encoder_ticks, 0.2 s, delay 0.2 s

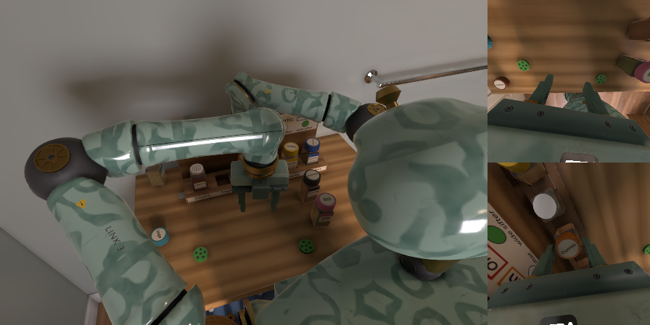R joints 113 -9 -92 47 -119 116 -58, 584 60 111, -1 0 -100, -97 25 1, 53. L joints 130 31 -95 124 146 -103 108, 380 91 147, 0 1 -100, -26 -97 -1, 58. Torso joints 218. Base. Camera 60 209 609, 70 -19 -69, -28 -96 -2
3336,1945,1006,2588,689,3369,1392,53,3530,2402,968,3460,3713,875,3279,58,218,0,0,2048

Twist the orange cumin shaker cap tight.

3361,1943,952,2588,770,3328,805,53,3530,2402,969,3461,3713,876,3279,58,218,0,0,2048
